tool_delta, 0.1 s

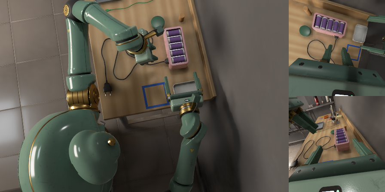R 132 1178 300, -16 30 94, 99 0 16, 97. L 31 1148 385, 41 91 7, 18 0 -98, 30. Camera 2154, 0 98 19, 100 0 0

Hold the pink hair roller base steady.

R481500506500500500500 L491499519500500500500
